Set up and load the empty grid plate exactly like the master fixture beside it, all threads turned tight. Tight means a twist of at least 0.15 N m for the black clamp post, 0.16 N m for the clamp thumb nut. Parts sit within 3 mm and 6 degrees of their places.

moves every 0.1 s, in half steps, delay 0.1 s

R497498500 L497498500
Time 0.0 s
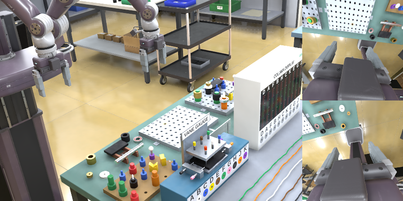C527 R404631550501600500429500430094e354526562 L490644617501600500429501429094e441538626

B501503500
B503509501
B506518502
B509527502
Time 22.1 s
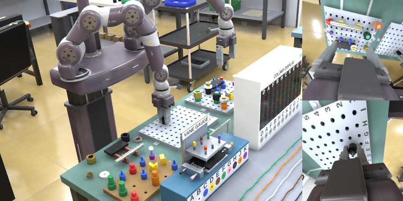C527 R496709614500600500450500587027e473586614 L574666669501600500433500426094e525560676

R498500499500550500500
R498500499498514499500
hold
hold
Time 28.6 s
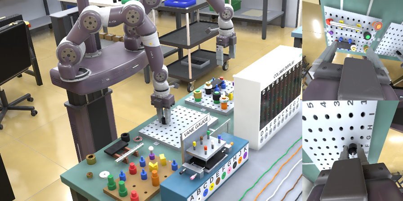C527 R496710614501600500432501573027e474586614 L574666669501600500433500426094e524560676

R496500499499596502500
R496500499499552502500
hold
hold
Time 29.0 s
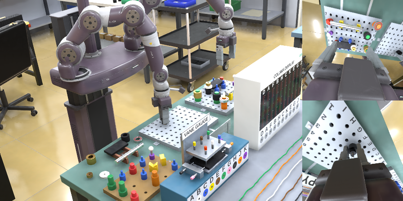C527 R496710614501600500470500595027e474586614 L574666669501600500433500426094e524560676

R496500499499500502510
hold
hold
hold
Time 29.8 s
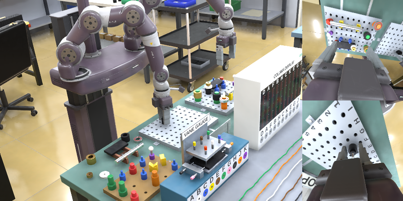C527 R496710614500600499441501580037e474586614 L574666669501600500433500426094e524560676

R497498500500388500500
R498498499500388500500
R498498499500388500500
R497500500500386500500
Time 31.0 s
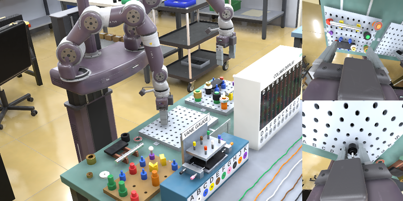C527 R496710614502600500511500401037e474586614 L574666669501600500433500426094e524560676

R497498500500386500500
R497498500500386500500
R496498499500388500500
R496498499500386500500
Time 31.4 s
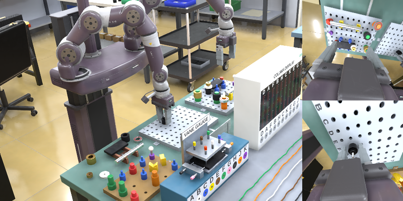C527 R496710614501600501584500445037e474586614 L574666669501600500433500426094e524560676

R498498499500386500500
R498498499500388500500
R497500500500388500500
R497500500500386500500
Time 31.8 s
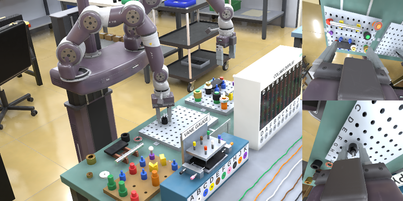C527 R496710614500600500595500530037e474586614 L574666669501600500433500426094e524560676

R497498500501388498500
R498498499501386498500
R498498499500390500487
R497498500500424500500
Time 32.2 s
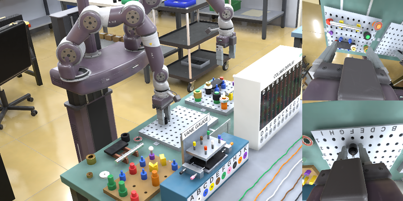C527 R496710614500600500540500592027e474586614 L574666669501600500433500426094e524560676

R496498499500474500500
R496498499500536500500
R496498499500586500496
R496498499500610500500
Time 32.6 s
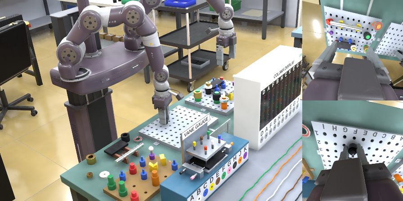C527 R496710614500600500556500583027e474586614 L574666669501600500433500426094e524560676

R496498499500614500500
R496498499498614499500
R496498499498616499500
R496498499500614500500
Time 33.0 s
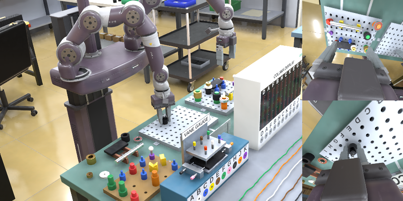C527 R496710614500600501600499509027e474586614 L574666669501600500433500426094e524560676

R496498499500612500500
R496498499500612500500
R496498499500612500500
R496498499499614502500
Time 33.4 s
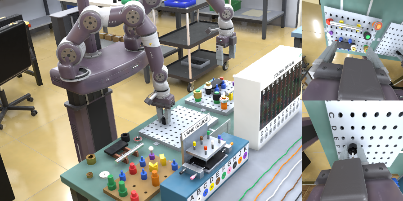C527 R496710614501600501571500430027e474586614 L574666669501600500433500426094e524560676

R496498499499614502500
R496498499500614500500
R496498499500614500500
R497498498499614502500
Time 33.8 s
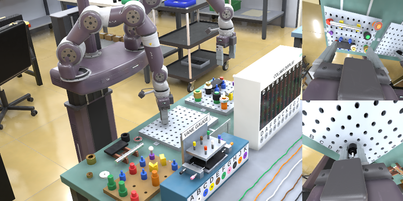C527 R496710614502600500491500400027e474586614 L574666669501600500433500426094e524560676

R497498498499614502500
R497498498500612500500
R497498498500614500500
R497498498499614502500
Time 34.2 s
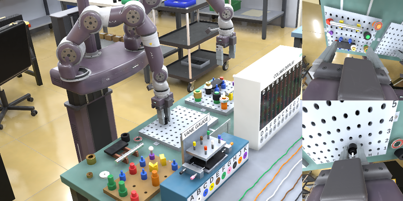C527 R496710614501600500418501443027e474586614 L574666669501600500433500426094e524560676

R497498498499614502500
R497498498500612500500
R497498498500612500500
R497498498499612502500
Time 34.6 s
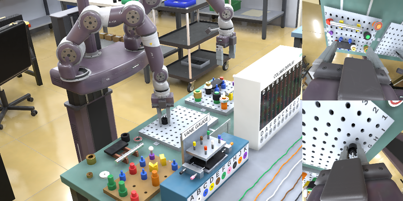C527 R496710614501600500404501527027e474586614 L574666669501600500433500426094e524560676

R496498499499614502500
R496498499500612500500
R496498499500610500500
R496498499500576500500
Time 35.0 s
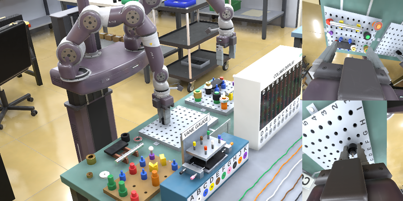C527 R496710614500600500459501591027e473586614 L574666669501600500433500426094e524560676

R496498499500528500500
hold
hold
R496498499500498500510
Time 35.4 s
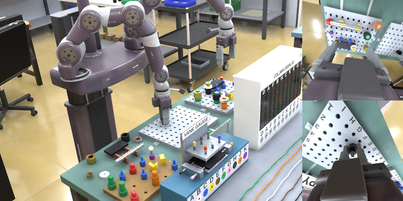C527 R496710614500600500471500596027e473586614 L574666669501600500433500426094e524560676

hold
R497498498500496500500
R498498499500460500500
R499498502500414500500
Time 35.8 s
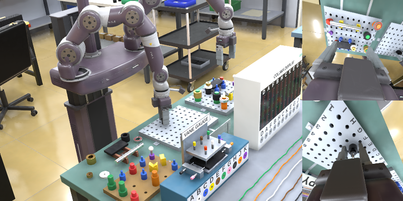C527 R496710614500600500458500591037e473586614 L574666669501600500433500426094e524560676

R497498500500392500500
R498498499500386500500
R498498499500384500500
R497500500500386500500
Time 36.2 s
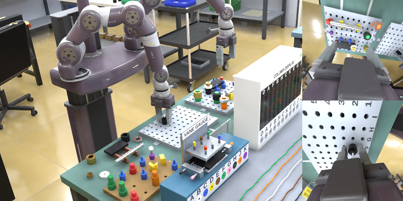C527 R496710614501600499404501528037e473586614 L574666669501600500433500426094e524560676

R497500500502386501500
R497498500502386501500
R497498500500388500500e509498501 Le500502503
R498498499500388500500
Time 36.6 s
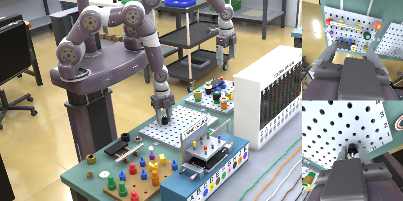C527 R496710614501600499417500445037e474586614 L574666669501600500433500426094e524560676

R498498499500384500500
R497498500500386500500
R497498500500388500500
R497498500500388500500
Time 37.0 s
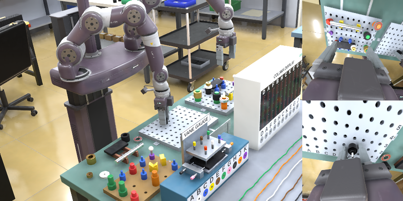C527 R496710614501600500490500400037e475586614 L574666669501600500433500426094e524560676

R497500500500386500500
R497500500500384500500
R496498499500386500500
R496498499500386500500
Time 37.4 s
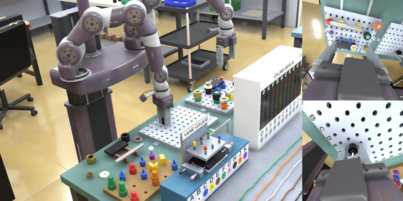C527 R496710614501600500570499429037e475586614 L574666669501600500433500426094e524560676

R497498500500386500500
R498498499500384500500
R498498499500386500500
R497500500500386500500
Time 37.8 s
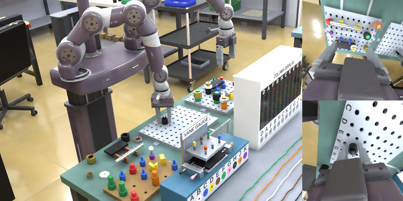C527 R496710614501600500600499509037e475586614 L574666669501600500433500426094e524560676

R497500500500386500500
R497498500500388500500
R498498499500386500500
R498498499500390500487
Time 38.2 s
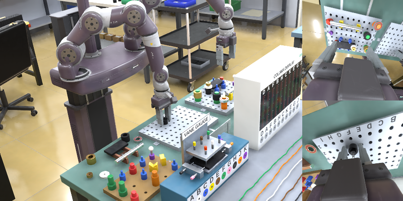C527 R496710614500600500556500583037e475586614 L574666669501600500433500426094e524560676

R497498500500426500500
R496498499500474500500
R496498499500536500500
R496498499500586500496
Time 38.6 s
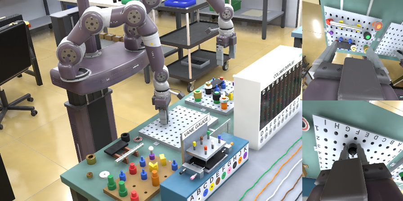C527 R496710614500600500538500592028e475586614 L574666669501600500433500426094e524560676

R496498499500608500500
R496498499500616500500
R496498499498616499500
R496498499498614499500
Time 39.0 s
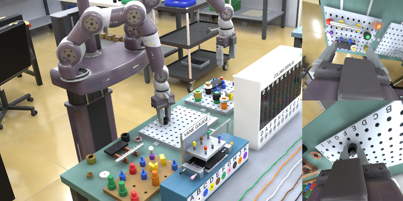C527 R496710614500600500595500532028e475586614 L574666669501600500433500426094e524560676

R496498499498614499500
R496498499498614499500
R496498499498612499500
R496498499498612499500
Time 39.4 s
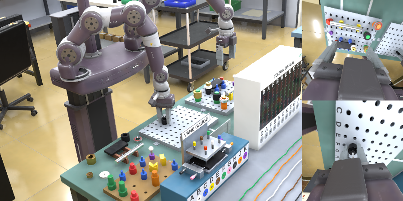C527 R496710614501600500585500448028e474586614 L574666669501600500433500426094e524560676

R496498499498614499500e506498502 Le501502498
R496498499498612499500
R497498498498614499500
R497498498498614499500
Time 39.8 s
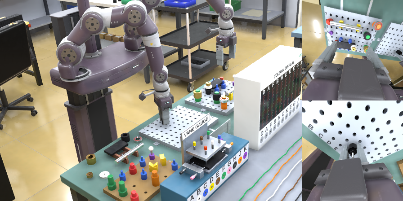C527 R496710614501600500514500401028e475586614 L574666669501600500433500426094e524560676

R497498498497614500500
R497498498497614500500
R497498498497614500500
R497498498497614500500
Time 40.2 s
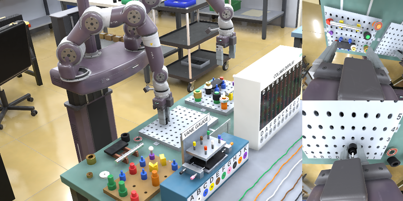C527 R496710614501600500432501426028e475586614 L574666669501600500433500426094e524560676

R497498498499612502500
R497498498499614502500
R497498498499612502500
R497498498499614502500
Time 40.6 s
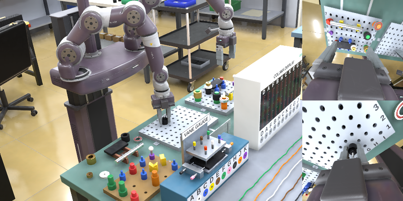C527 R496711614501600500400501505028e474586614 L574666669501600500433500426094e524560676

R497498498499612502500
R496498499499614502500
R496498499499612502500
R496498499499610502500
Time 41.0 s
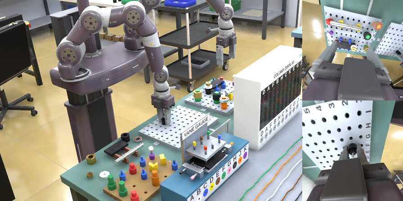C527 R496711614501600500439501579028e474586614 L574666669501600500433500426094e524560676

R496498499499576502500
R496498499499530502500
hold
hold
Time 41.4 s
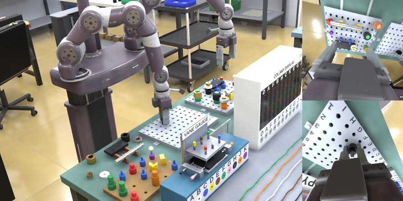C527 R496711614501600500469500595028e474587614 L574666669501600500433500426094e524560676

R496498499499498502510
hold
hold
R498498499500500500500
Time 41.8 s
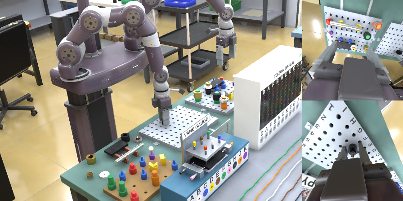C527 R496711614500600499469501595038e474587614 L574666669501600500433500426094e524560676

R498498499500498500500
R498498499500462500500
R497498500500414500500
R496498499500390500500
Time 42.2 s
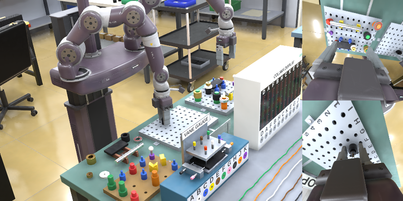C527 R496710614500600499441501580038e474586614 L574666669501600500433500426094e524560676

R497498500500386500500
R498498499500386500500
R498500499502388501500
R497500500502386501500
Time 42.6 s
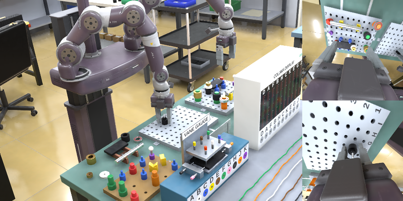C527 R496711614500600499400500505038e474586614 L574666669501600500433500426094e524560676

R497498500500388500500
R497498500501388498500
R497498500500388500500
R498498499500386500500
